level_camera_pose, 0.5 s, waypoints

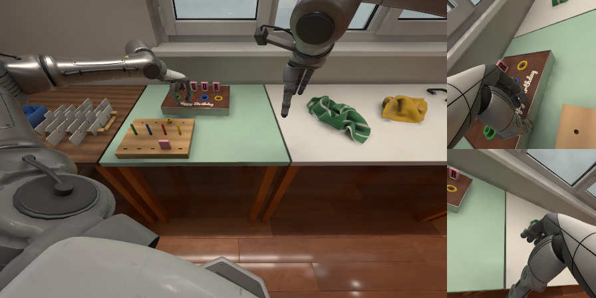R 173 239 397, 0 100 0, 43 0 90, 104, tips 9 -10 133, 25 112 135, 7 113 135, -11 113 131. L -178 391 643, 0 100 1, -72 1 -70, 30, tips 15 -28 134, 25 -73 135, 7 -74 135, -11 -43 71. Base. Camera 485, 0 74 67, 100 0 0
R543560349500600500543500590104t500500500i500500500m500500500r500500500 L456598411500600501428501430030t500500500i500500500m500500500r500500500 B500500500

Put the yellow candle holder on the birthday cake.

L441600392500600500429500429030
